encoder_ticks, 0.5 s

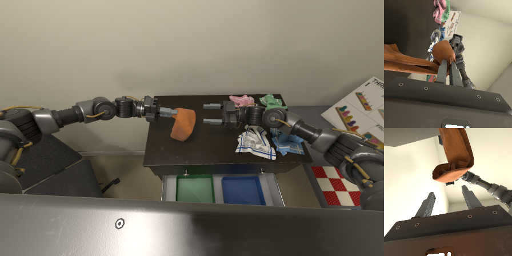R joints 47 37 -70 89 -20 38 44, 515 -41 558, -1 100 0, -100 -1 -5, 65. L joints 59 45 -88 93 -11 37 -36, 512 94 554, 0 -99 -14, 0 -14 99, 8. Torso joints 931. Base. Camera 120 3 1051, 54 2 -84, 4 -100 0
2582,2465,1250,3057,1816,2483,2544,65,2718,2565,1048,3111,1924,2473,1633,8,931,0,0,2048

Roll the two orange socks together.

2604,2473,1204,3060,1862,2488,2311,70,2691,2563,1101,3109,1875,2469,1869,5,931,0,0,2048
